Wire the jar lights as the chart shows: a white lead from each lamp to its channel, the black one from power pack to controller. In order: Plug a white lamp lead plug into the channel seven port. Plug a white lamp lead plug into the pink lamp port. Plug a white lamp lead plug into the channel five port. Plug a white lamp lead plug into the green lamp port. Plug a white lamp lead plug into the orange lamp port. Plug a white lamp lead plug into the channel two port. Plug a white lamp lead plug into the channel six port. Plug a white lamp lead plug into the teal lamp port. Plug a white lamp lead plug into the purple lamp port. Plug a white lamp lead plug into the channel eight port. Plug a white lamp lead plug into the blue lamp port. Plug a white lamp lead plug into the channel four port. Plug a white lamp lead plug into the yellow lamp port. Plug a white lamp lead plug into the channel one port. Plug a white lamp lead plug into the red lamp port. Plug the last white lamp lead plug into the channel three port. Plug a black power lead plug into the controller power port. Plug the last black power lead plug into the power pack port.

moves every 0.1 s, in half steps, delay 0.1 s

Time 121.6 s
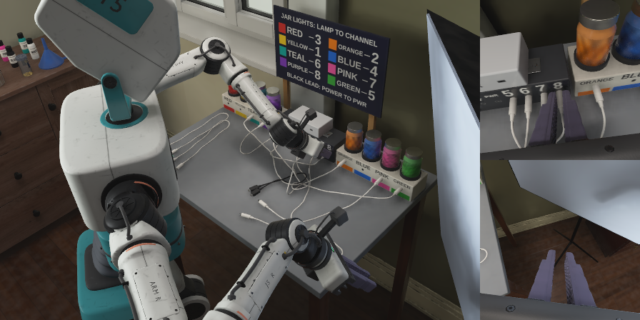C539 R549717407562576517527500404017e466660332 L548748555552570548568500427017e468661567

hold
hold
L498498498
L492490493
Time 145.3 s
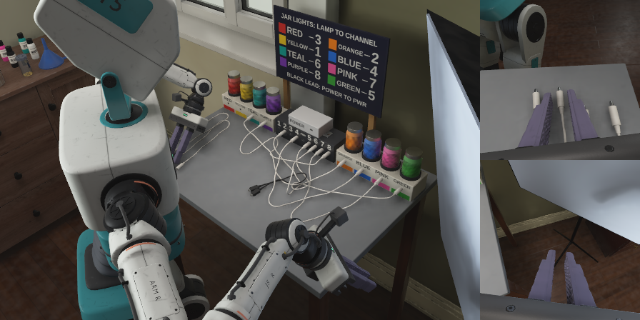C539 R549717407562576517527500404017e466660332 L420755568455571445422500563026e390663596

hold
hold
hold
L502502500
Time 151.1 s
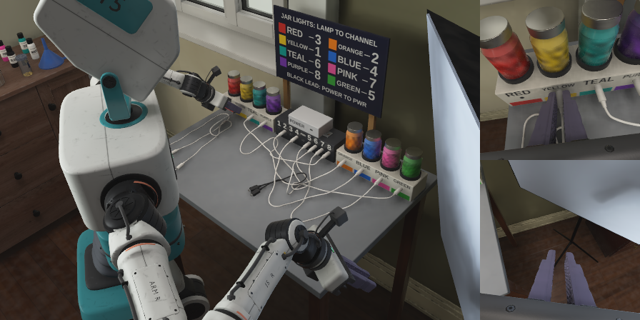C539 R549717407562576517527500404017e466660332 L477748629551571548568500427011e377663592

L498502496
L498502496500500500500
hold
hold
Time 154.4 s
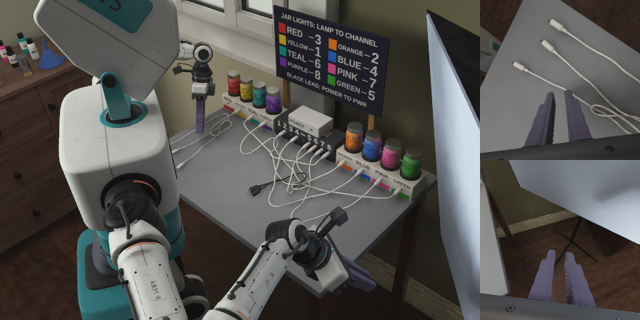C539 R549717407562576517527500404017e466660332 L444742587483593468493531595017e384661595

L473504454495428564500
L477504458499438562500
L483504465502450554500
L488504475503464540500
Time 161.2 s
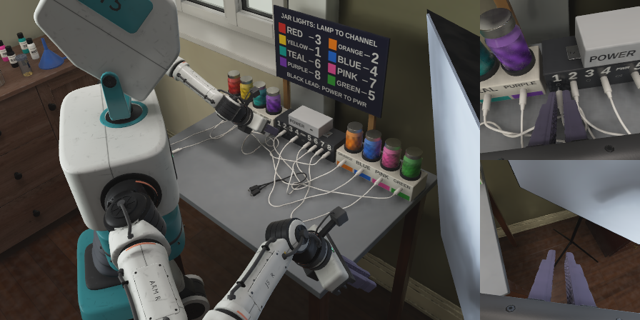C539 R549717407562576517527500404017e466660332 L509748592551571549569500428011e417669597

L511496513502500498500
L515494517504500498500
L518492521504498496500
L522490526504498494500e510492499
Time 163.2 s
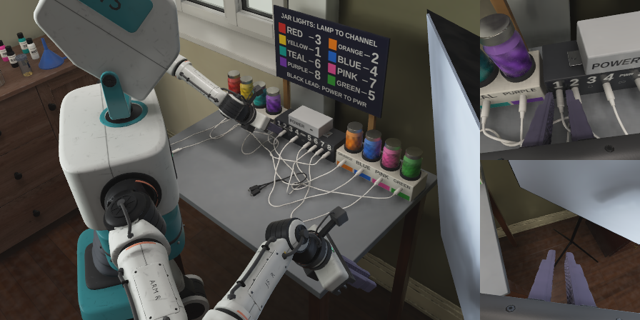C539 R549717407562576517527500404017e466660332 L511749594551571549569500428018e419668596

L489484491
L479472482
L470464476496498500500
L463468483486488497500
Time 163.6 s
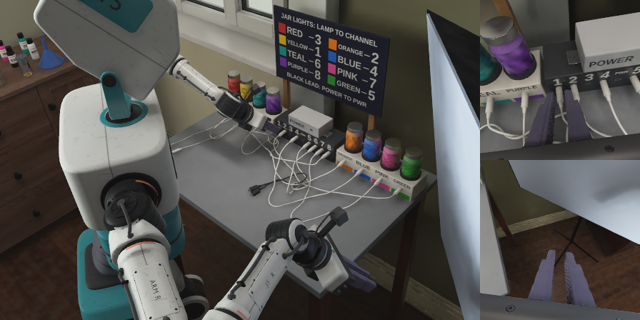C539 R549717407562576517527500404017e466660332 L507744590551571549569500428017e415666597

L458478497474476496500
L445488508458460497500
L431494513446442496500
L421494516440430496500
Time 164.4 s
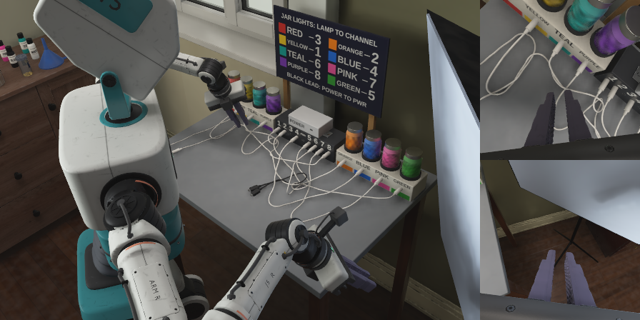C539 R549717407562576517527500404017e466660332 L480739593526594524596472507017e391661596

L413500512458412521500
L413502510464410525500
L413504508470410530500
L415504506475410536500e494504498
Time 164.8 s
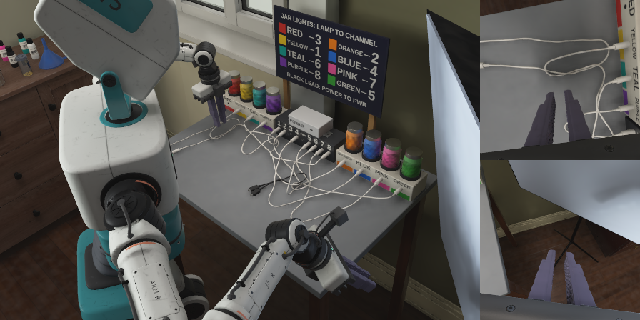C539 R549717407562576517527500404017e466660332 L460739595503600502569496572017e384660595

L417504506479412541500e500506500
L419504506485412545500e506504502
L419506508490414549500e514500503
L421508506496418556500e520502505
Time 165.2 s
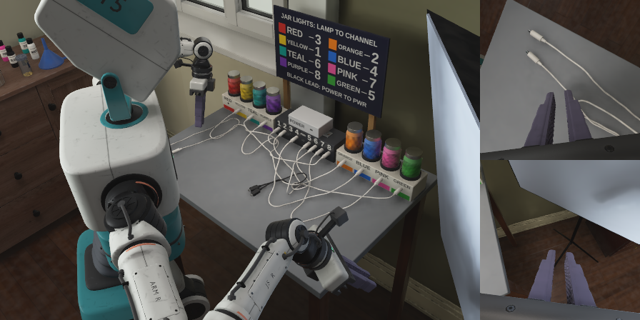C539 R549717407562576517527500404017e466660332 L440740596478595477495523597017e383661594

L425508507500422558500
L435508507504434552500
L447506506507450545500
L468504504506470531500
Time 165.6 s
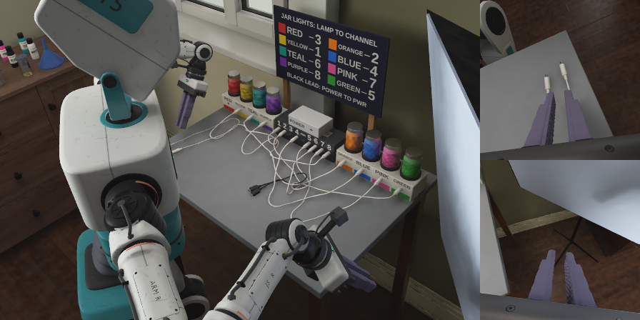C539 R549717407562576517527500404017e466660332 L424741598459582459438509578017e387662596

L484502501503486516500
hold
hold
L500500502500500500500
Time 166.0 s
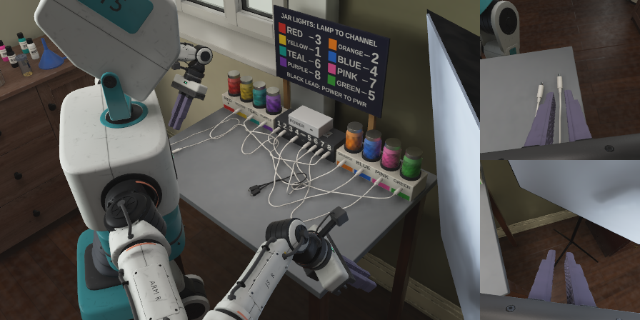C539 R549717407562576517527500404017e466660332 L421742598455578456430500571017e389662596

hold
hold
L496504496500502500509
L491508489
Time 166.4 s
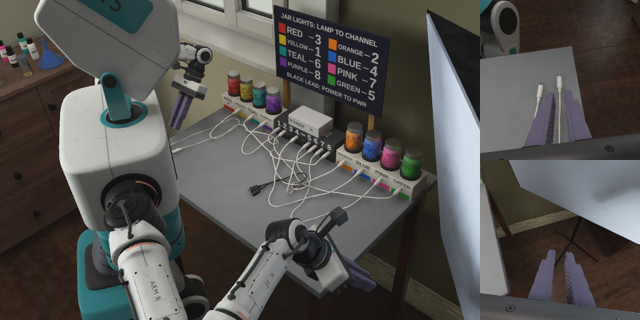C539 R549717407562576517527500404017e466660332 L421742598455578456430500571017e389662596

L479522480500504500500
L470534472500506498500
L466542465500508498500
L466546467500508500500
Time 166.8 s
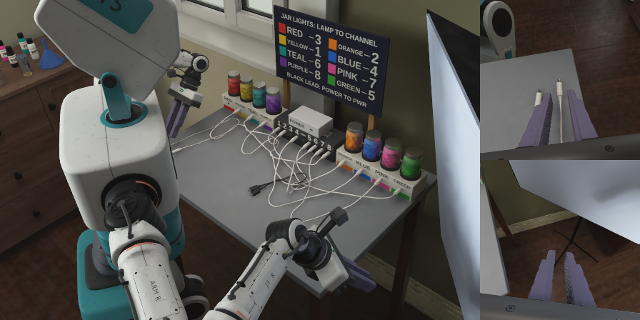C539 R549717407562576517527500404017e466660332 L415749592453578458433500575026e385661595

L476540478500506500500
L487530487
L494516494
L498508498
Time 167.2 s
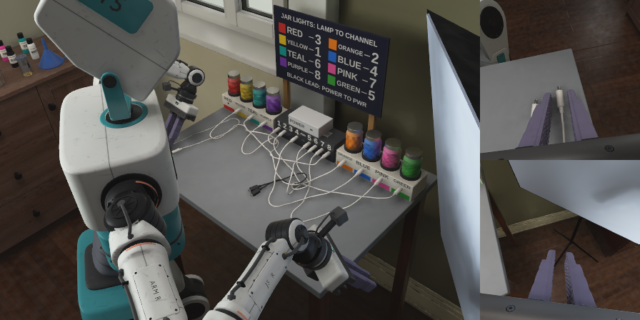C539 R549717407562576517527500404017e466660332 L411755588452578459436500576026e384661595

hold
hold
L502502500500500500474
hold
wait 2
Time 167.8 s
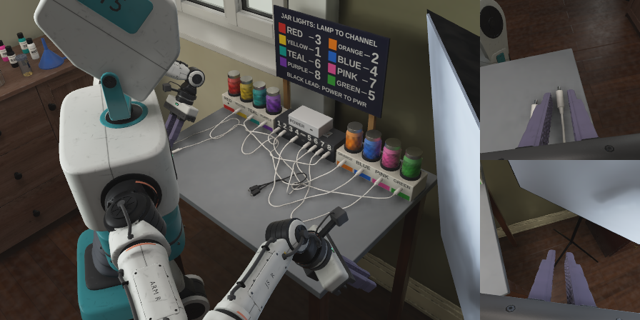C539 R549717407562576517527500404017e466660332 L411756588452578460435500576011e384661595

hold
hold
L500498500
L500488500
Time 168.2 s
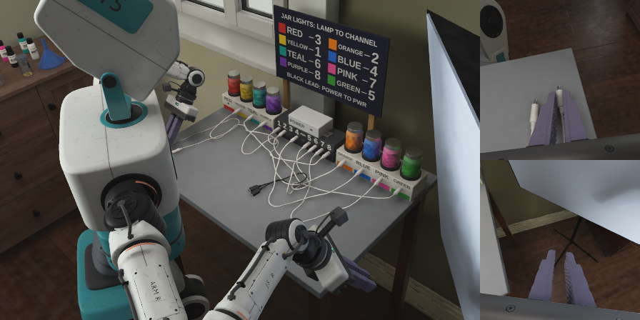C539 R549717407562576517527500404017e466660332 L411756588452578460436500576011e385661595

L500470500
L500452500500502500500
L504446504498508494500
L511454513495518484500
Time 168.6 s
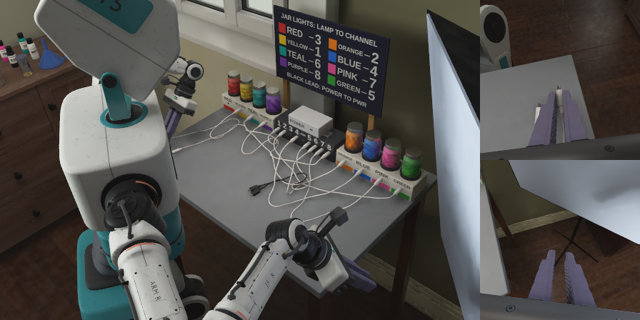C539 R549717407562576517527500404017e466660332 L412746589453579461438502578011e380659593

L520460526492536471500
L531462538491556459500
L541460545492570451500
L546462550496580448500
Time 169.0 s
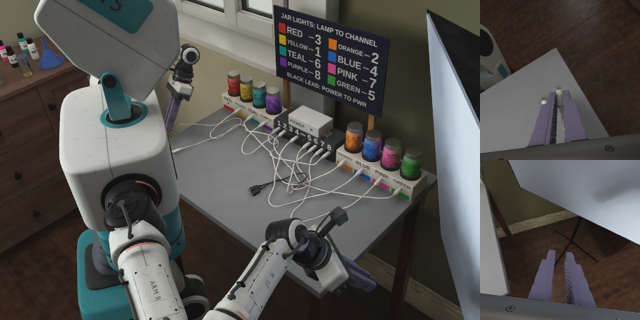C539 R549717407562576517527500404017e466660332 L417739595462588470468518593011e375658592

L548466554500586450500e467504486
L550470556503588454500
L552476554509590459500
L554482552515592463500
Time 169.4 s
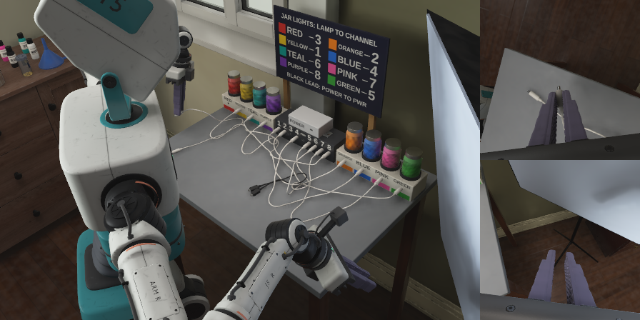C539 R549717407562576517527500404017e466660332 L428731607484598489538517591011e369658589

L554488552520592467500
L556496552526592472500e477504488
L556504552532592476500e479506488
L556510550538592481500e485504491
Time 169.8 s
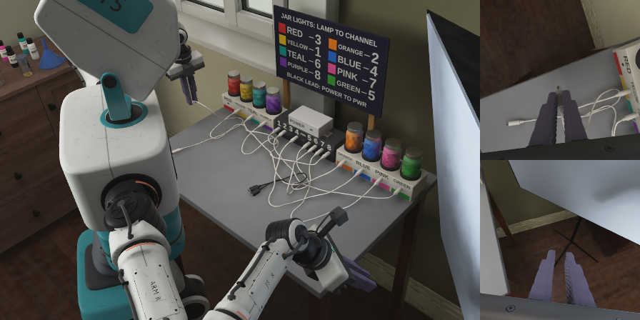C539 R549717407562576517527500404017e466660332 L441730620509599513593487536011e365658586

L557516548543590485500e485502491
L557522546547588489500e488500493
L555528544551584494500e496498498
L551532540554580498500e498500500
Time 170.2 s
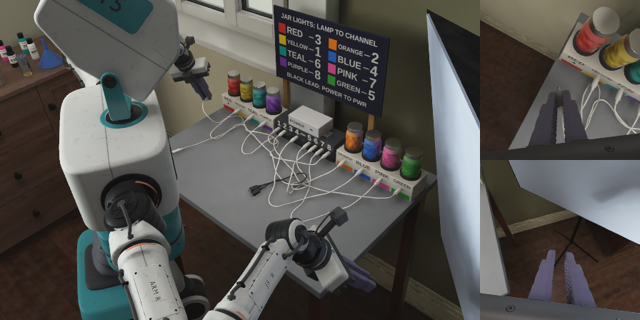C539 R549717407562576517527500404017e466660332 L452733630529591530594479473011e363659585

L544536533550566500500
L534544525540548501500
L521550516526530502500
L510550507512514501500
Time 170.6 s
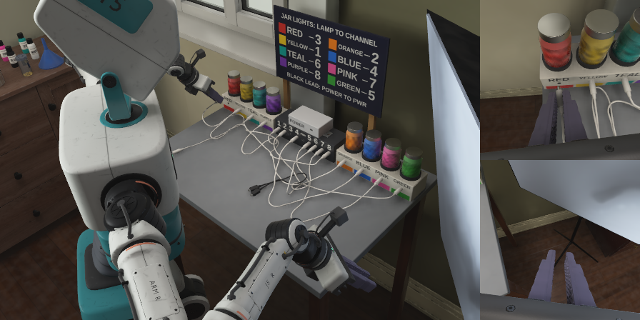C539 R549717407562576517527500404017e466660332 L462743637545578543570498429011e366659587

L504540504
L506522504
L506508506
L504502504
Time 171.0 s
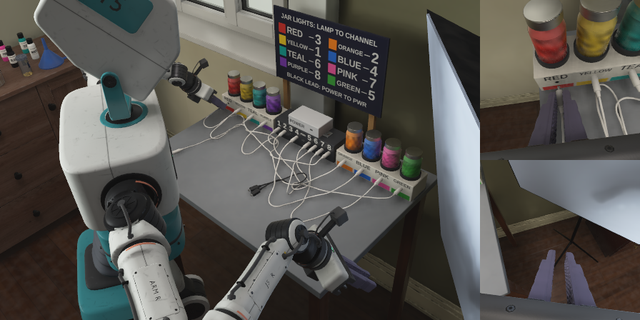C539 R549717407562576517527500404017e466660332 L463749638546578543569500428011e369659588

hold
hold
L500500502
L502500504502500502500
L502500504
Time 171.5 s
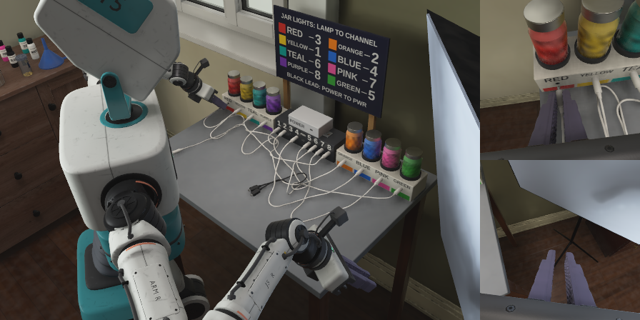C539 R549717407562576517527500404017e466660332 L463749638545578543569500428011e370659589

L502500504
L504500504
L508498505
L511496509500500498500
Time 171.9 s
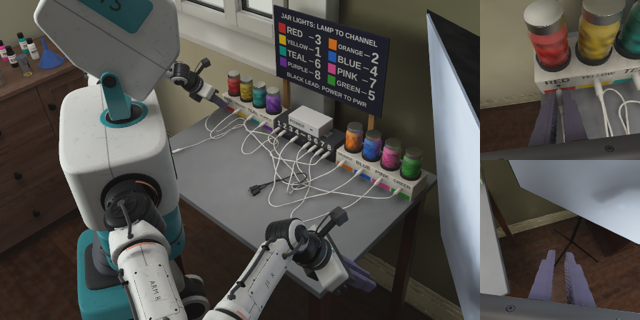C539 R549717407562576517527500404017e466660332 L464749640545578544569501428011e371660590

L515494511502502496500
L519492515
L523488518504502496500
L523488518
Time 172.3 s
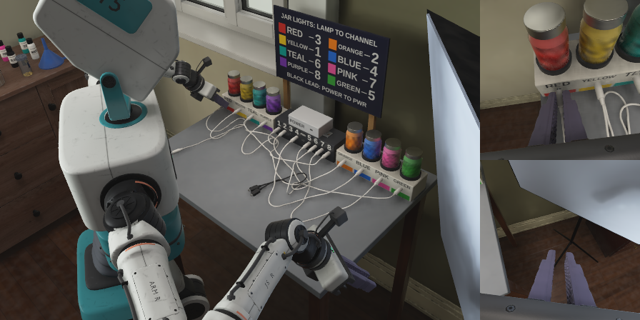C539 R548717407562576517527500404017e466660332 L465748641545578543569501427011e372660590

L519490515504500494500
hold
L517490513
L511494509502500494500
L506500504502500496500
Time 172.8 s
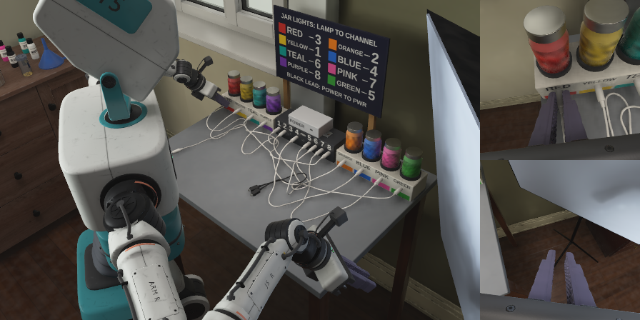C539 R548717406562576517527500404017e466660332 L465748641545578543569501427011e373660590

L502502500502500498500
L498504498500500500500
hold
hold
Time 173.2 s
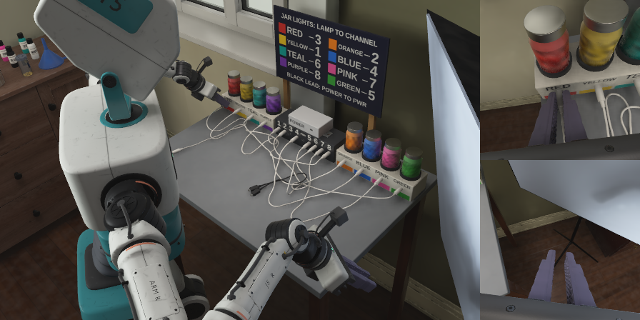C539 R549717407562576517527500404017e466660332 L465748641545578544569501428011e373659590

L498504498498500502510
L498504498498500502506
hold
L498504498500500500500
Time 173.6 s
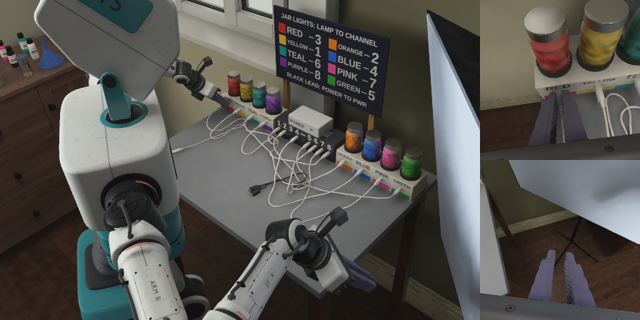C539 R549717407562576517527500404017e466660332 L465748641545578543569500428012e373659590

hold
hold
L500498500
L496492496
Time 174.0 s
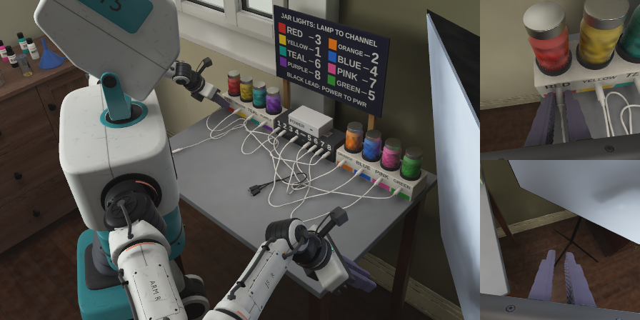C539 R549717407562576517527500404017e466660332 L465749641545578543569500428017e373659590

L493486491
L483472485e471500486
L476462478498498500500e458498477
L476466476492490499500
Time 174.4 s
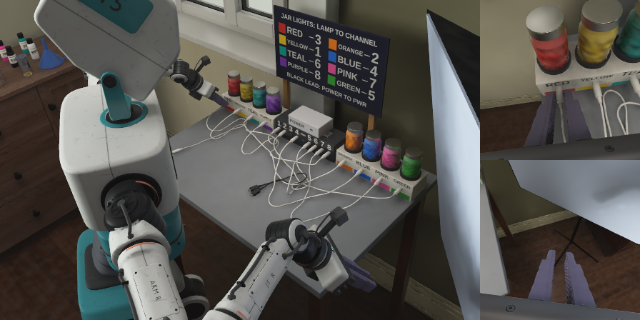C539 R549717407562576517527500404017e466660332 L462744638545578543569500428017e366659587

L480478476482480501500
L482490475470462500500
L478496470460446499500
L474498466454432501500
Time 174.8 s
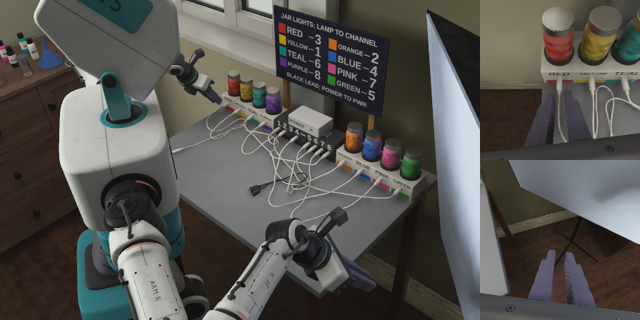C539 R549717407562576517527500404017e466660332 L458740633538583540580491441017e364658586

L473500462452422504500e527510516
L471500458455418509500e531512516
L469500458461416511500
L469500456467414516500
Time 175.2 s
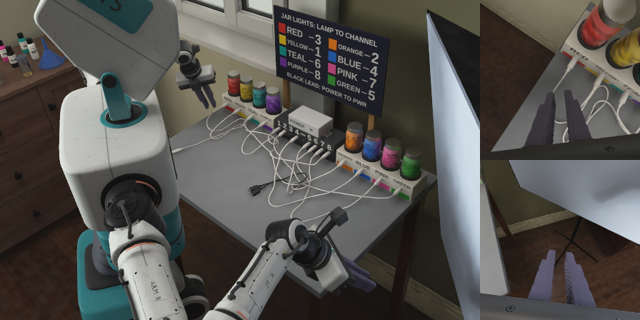C539 R549717407562576517527500404017e466660332 L451740624515596522598483508017e371660589

L469502454470412520500
L471502454476412524500
L469504454480412527500
L471504452486412531500
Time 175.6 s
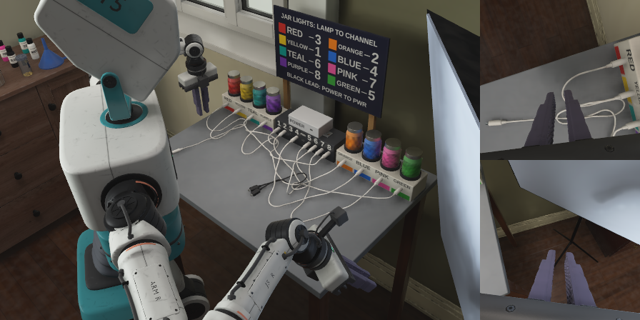C539 R549717407562576517527500404017e466660332 L445740613491600504572504569017e380660593

L474502450491412535500
L474502450497414540500
L475504452501416544500
L477504452507420547500
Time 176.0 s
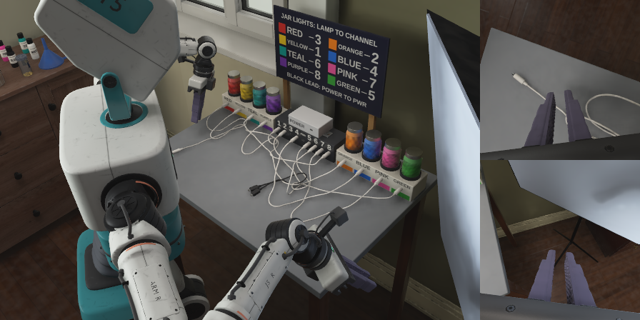C539 R549717407562576517527500404017e466660332 L440740604471595487519519596017e387661596

L479504452510424549500
L483504459511436543500
L486504469511452535500
L491502481508472523500e524502504
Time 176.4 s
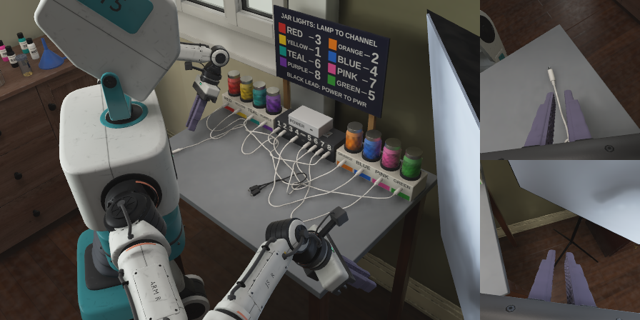C539 R549717407562576517527500404017e466660332 L435741593452582470459509591017e397664597

L497502490503486512500e512498501
L500500496e506498500
hold
hold
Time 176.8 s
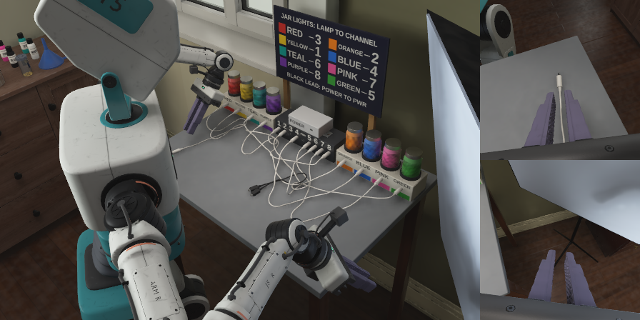C539 R549717407562576517527500404017e466660332 L434741591447578466446500584017e401664598

hold
L496504498500500500510
L488510493500502500500
L473522484500504500500
L462534477500504500500
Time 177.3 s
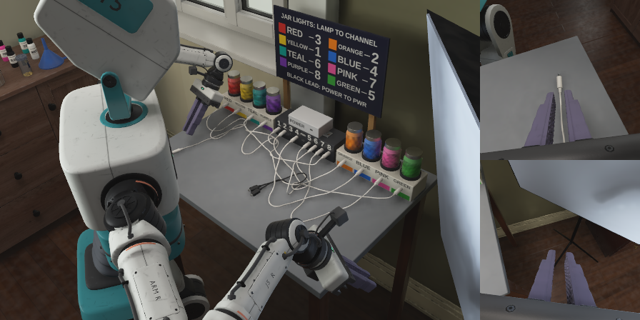C539 R549717407562576517527500404017e466660332 L432743589447578467447500585017e399664597

L458542473500506500500
L460546475500506500500
L471540482
L483530491500502500500
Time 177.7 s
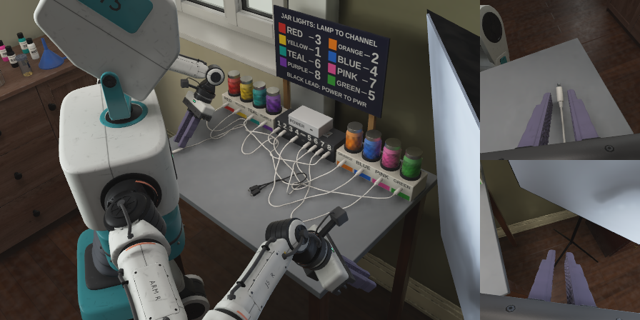C539 R549717407562576517527500404017e466660332 L424751584445578469450500587027e395664597

L492518495
L500508498
hold
hold
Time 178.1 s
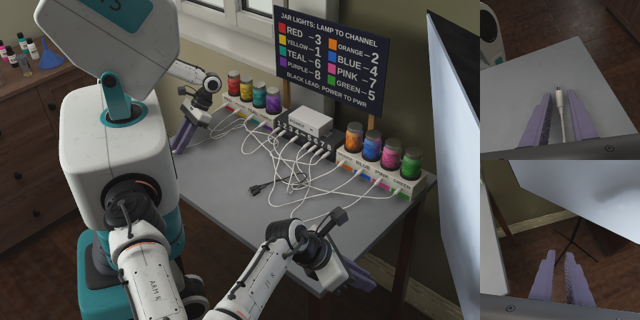C539 R549717407562576517527500404017e466660332 L422756583445577469451500587026e395665597

L502502500500500498474
hold
hold
hold
hold
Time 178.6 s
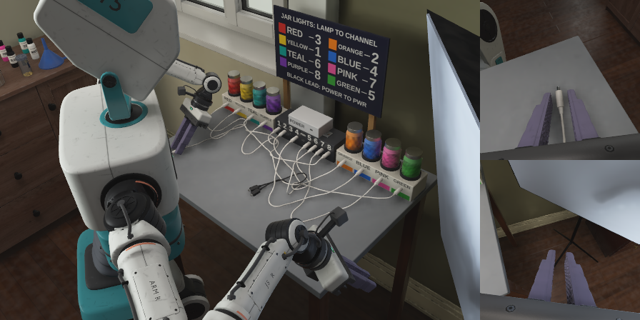C539 R549717407562576517527500404017e466660332 L422756583445578469451500587027e395665597

hold
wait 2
L500498500
L500490500
L500474500
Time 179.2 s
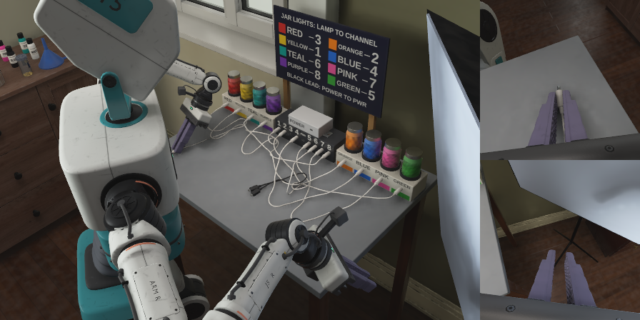C539 R549717407562576517527500404017e466660332 L422756583445578469451500587011e395665597

L500454498
L508446499496506496500
L520452499495516490500
L538458501491532479500
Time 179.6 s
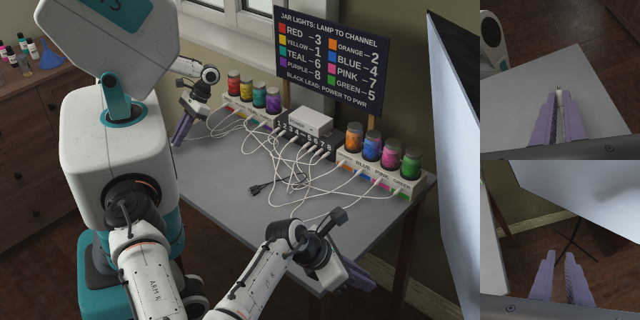C539 R549717407562576517527500404017e466660332 L423746583447579470454503589011e390662596

L560458500489550465500
L578456500487566457500
L590456499487576453500
L596460499491582455500
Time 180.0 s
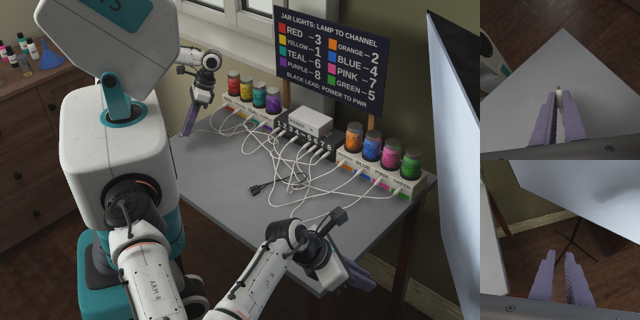C539 R549717407562576517527500404017e466660332 L438736583461590483497517598011e391661596

L598466499499586460500
L600472499503588462500
L600480499508590467500
Re500502500 L602488498514590469500e536494503
